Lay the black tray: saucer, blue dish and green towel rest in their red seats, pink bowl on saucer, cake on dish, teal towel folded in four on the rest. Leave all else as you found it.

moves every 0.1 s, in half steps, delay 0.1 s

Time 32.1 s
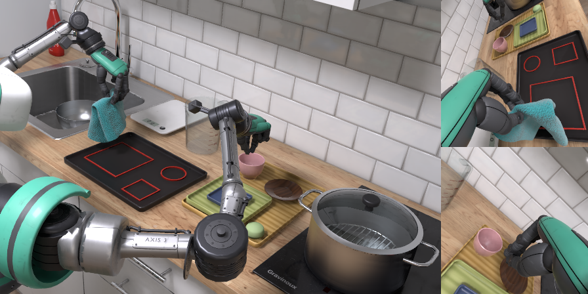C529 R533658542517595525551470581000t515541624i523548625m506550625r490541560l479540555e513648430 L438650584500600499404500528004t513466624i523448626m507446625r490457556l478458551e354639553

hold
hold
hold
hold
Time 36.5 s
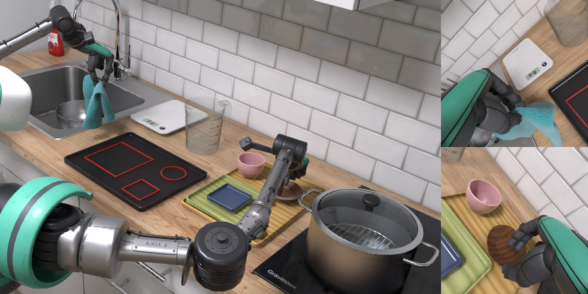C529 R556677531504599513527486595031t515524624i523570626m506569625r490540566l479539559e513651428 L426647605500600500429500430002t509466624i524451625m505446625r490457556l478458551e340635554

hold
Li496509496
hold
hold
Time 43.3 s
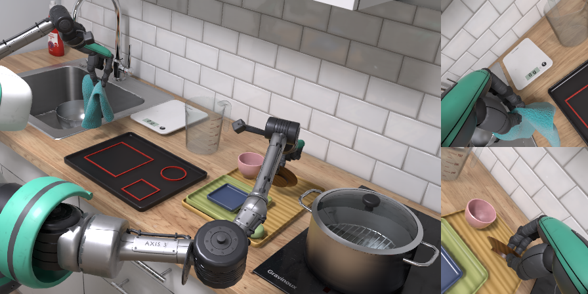C529 R547665533508598519531480593000t516542622i524557624m506555624r490543556l478541551e513650426 L426647605500600500429500430002t509466624i523451625m505446625r490457556l478458551e340635554

R391494521520512491500
R389500522520512491500
R389502522520514491500
R389502522520514491500
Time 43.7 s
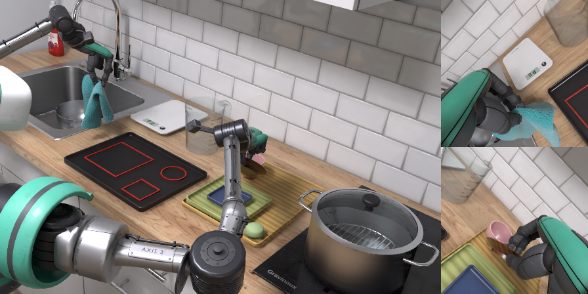C529 R525664538518593531537464586000t516542622i524557624m506555624r490543556l478541551e512650421 L426647605500600500429500430002t509466624i523451625m505446625r490457556l478458551e340635554

R389502522520512491500e504500519
R390500524520512491500t499513495m499491496
R390500524520514491500
R390506524519514492500
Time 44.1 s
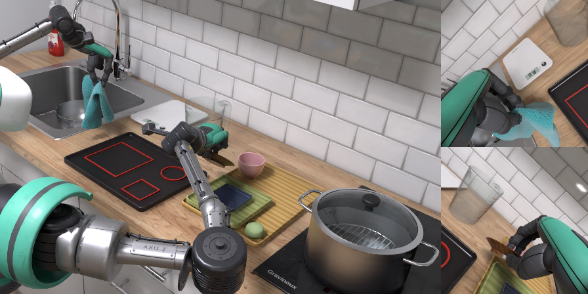C529 R503664544527586542541450576000t516542622i524557624m506555624r490543556l478541551e513651427 L426647605500600500429500430002t509466624i523451625m505446625r490457556l478458551e340635554

R392510523518512490500
R403524520518512490500
R415540517516510492500e490528584
R439544513511508495500e489524566
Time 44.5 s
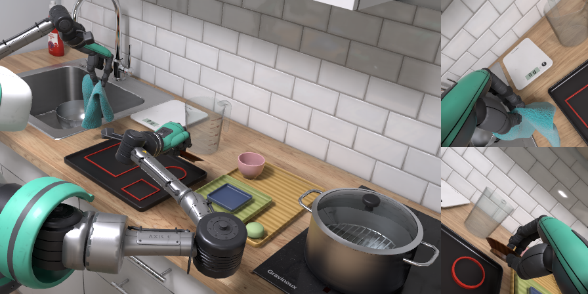C529 R484669548536579550544438566000t515542622i524557624m506555624r490543556l478541551e513656445 L426647605500600500429500430002t509466624i523451625m505446625r490457556l478458551e340635554

R460536508508504497500
R483522504
R494508502
hold
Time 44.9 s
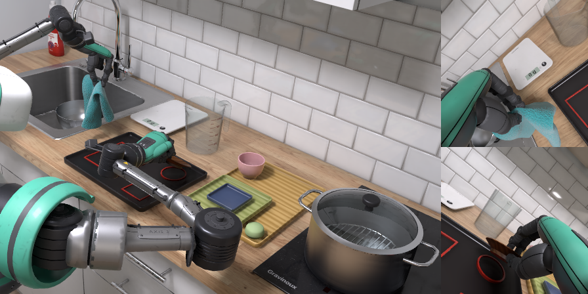C529 R479673550538576552544436562000t515542622i524557624m506555624r490543556l478541551e511659450 L426647605500600500428500430002t509466624i523451625m505446625r490457556l478458551e340635554

hold
hold
Rm500490495
hold
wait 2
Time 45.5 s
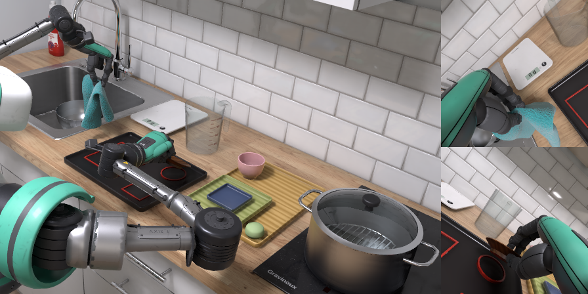C529 R479673550538577552544436563000t516542622i524557624m507555624r490543556l478541551e511659450 L426647605500600500429500430002t509466624i523451625m505446625r490457556l478458551e340635554

hold
hold
hold
R501516502
R503532505
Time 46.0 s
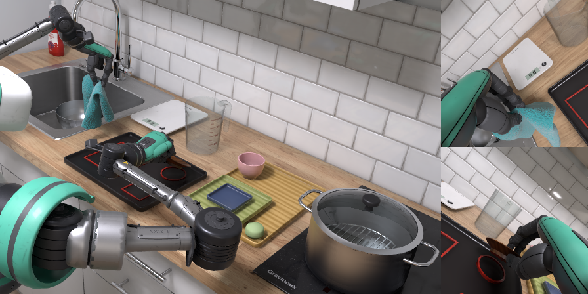C529 R479673550538577552544436563000t516542622i524557624m507555624r490543556l478541551e511659450 L426647605500600500429500430002t509466624i523451625m505446625r490457556l478458551e340635554

R503536505
R501530502
R500524500
R500522500
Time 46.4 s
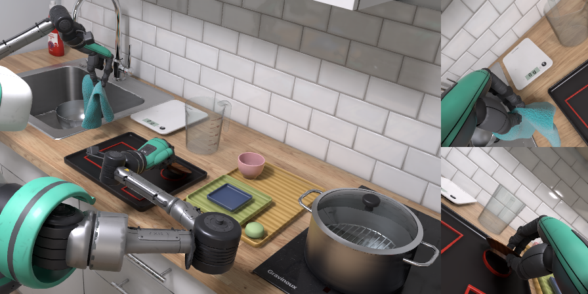C529 R479680551538577552544436563000t516541622i524557624m507555624r490543556l478541551e511662450 L426647605500600500429500430002t509466624i523451625m505446625r490457556l478458551e340635554

R501520502
R501520502t499510496i499496499m499492496
R501514502t500504499i500499500m500498499
Rt500500499i500501500m500501500
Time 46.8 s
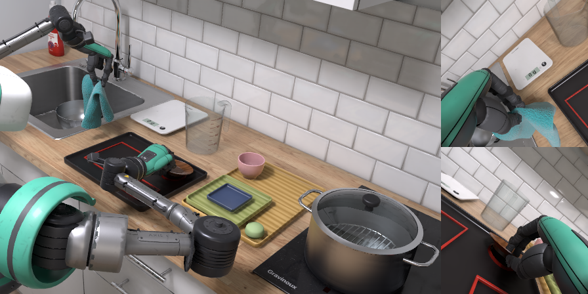C529 R479684551538576552544436563000t515540623i523556624m507554624r490543556l478541551e511664450 L426647605500600500429500430002t509466624i523451625m505446625r490457556l478458551e340635554

Rt500500499i500502500m500502500
Rt500500499i500503500m500502500
Rt500499500i500503500m500503500
Rt500494500i500506500m500508500r500499501l500499501
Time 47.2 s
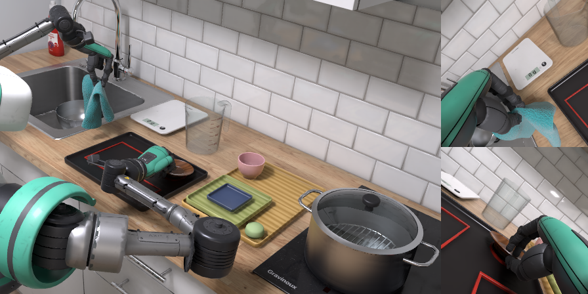C529 R479685551538577552544436563005t516538623i523559624m507557624r490543556l478541551e511664450 L426647605500600500429500430002t509466624i523451625m505446625r490457556l478458551e340635554

Rt499492501i500506501m500508501r500500503
Rt500493501r500499504l501498505
Rt500495501r500497505l501499504
Rr500498506l501498504
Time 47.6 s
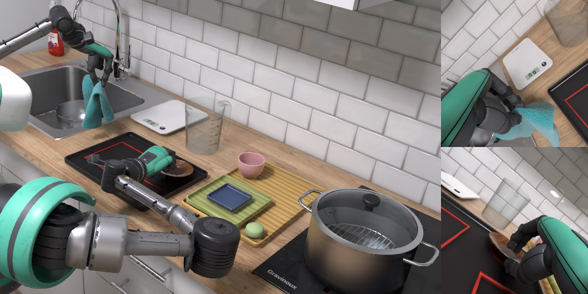C529 R479685551538577552544436563019t515530624i523565625m507565625r490543559l478540554e511664450 L426647605500600500429500430002t509466624i523451625m505446625r490457556l478458551e340635554

Rm499501500r500500503l501500504
Rr500501503
Rr500500502l500500503
Rr500499502
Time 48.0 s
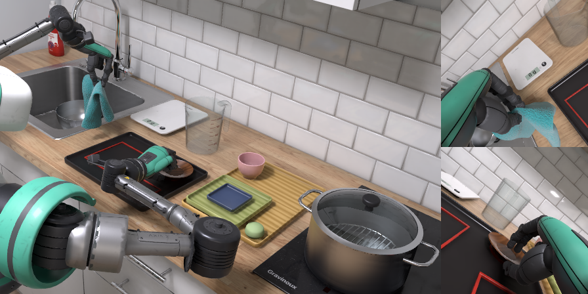C529 R479685551538577552544436563022t515529624i523565625m506566625r490541564l479539558e511664450 L426647605500600500429500430002t509466624i523451625m505446625r490457556l478458551e340635554

Rl500500501
R495492493
R489482483
R491470480497498499500t500493500i500507500m500506500e504480492
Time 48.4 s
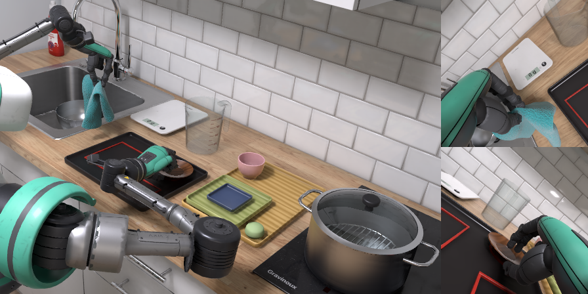C529 R479683550538577552544436563022t515529624i523565625m506566625r490540566l479539560e511663449 L426647605500600500429500430002t509466624i523451625m505446625r490457556l478458551e340635554

R503464483491494504500t500488500i500513500m500512500
R518468488483488507500t500483500i500517500m500516500
R530480487476480511500t500482500i500518500m500518500
R536490485472476512500t500481500i500518500m500518500
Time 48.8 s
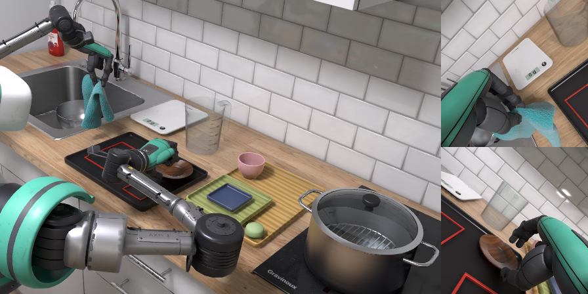C529 R482678546529585545540447575060t515510624i524585625m506585625r490540566l479539560e513658442 L426647605500600500428500430002t509466624i523451625m505446625r490457556l478458551e340635554

R539492486472476512500t500481500i500518500m500518500
R536492485472476512500t500483499i500517499m500518500
R534492486471476515500t500487499m500513500
R537494487471476515500i500506499
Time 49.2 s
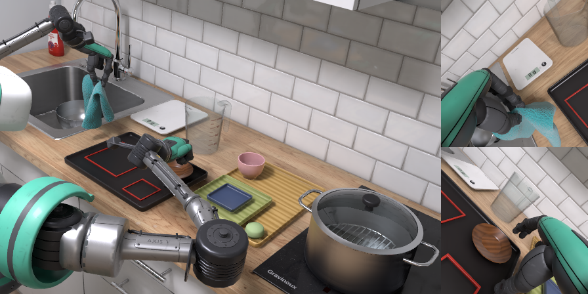C529 R488677543517593532532464588096t515491624i524603625m506604625r490540566l479539560e513653432 L426647605500600500429500430002t509466624i523451625m505446625r490457556l478458551e340635554

R537494487472476512500
R537496487473474511500i500501500
R536494485475470510500
R538496484480468506500
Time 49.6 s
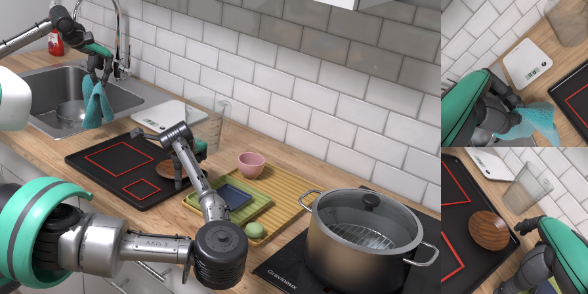C529 R495677540505599515516484597096t515488623i524606624m506606625r490540566l479539560e513651429 L426647605500600500429500430002t509466624i523451625m505446625r490457556l478458551e340635554

R536496482485464503500
R536496482491462501500
R536496482494460499500
R536496482496460498500
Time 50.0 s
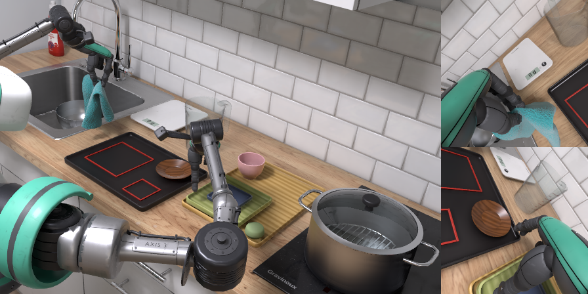C529 R503676536501600508487492599096t515488623i524606624m506606625r490540566l479539560e513651428 L426647605500600500429500430002t509466624i523451625m505446625r490457556l478458551e340635554

R536496482496460498500
R535498484496462498500
R535498484496462498500e501496512
R534498482496460498500e501494516
